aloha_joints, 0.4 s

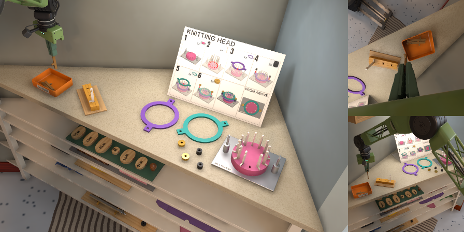R joints 4 44 80 1 56 35, 978 -55 189, 0 2 -100, 64 77 2, 4. Torso joints 618. Camera -192 -433 1004, 71 -7 -70, -5 -100 5
[0.065, 0.762, 1.393, 0.023, 0.984, 0.615, 0.03, 0.618]

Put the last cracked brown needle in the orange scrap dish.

[0.108, 0.768, 1.441, 0.523, 0.820, 0.358, 0.00, 0.618]
